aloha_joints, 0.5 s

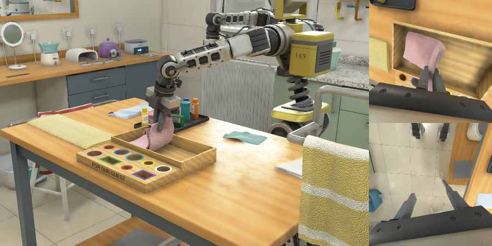R joints 100 10 -92 86 -80 90 -121, 429 25 183, 0 1 -100, -31 95 1, 75. L joints 75 126 -96 74 116 -67 32, 92 713 105, 24 0 -97, -97 -1 -24, 11. Torso joints 433. Base. Camera -887 1642 553, 65 -70 -31, -73 -68 1
[1.304, 2.205, -1.674, 1.298, 2.023, -1.174, 0.564, 0.10, 1.744, 0.166, -1.609, 1.503, -1.397, 1.567, -2.119, 0.68, 0.433, 0.000, 0.000, 0.000]

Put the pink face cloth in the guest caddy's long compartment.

[1.530, 2.335, -1.905, 1.229, 2.098, -1.105, 0.292, 0.06, 1.744, 0.166, -1.609, 1.503, -1.398, 1.567, -2.119, 0.68, 0.433, 0.000, 0.000, 0.000]
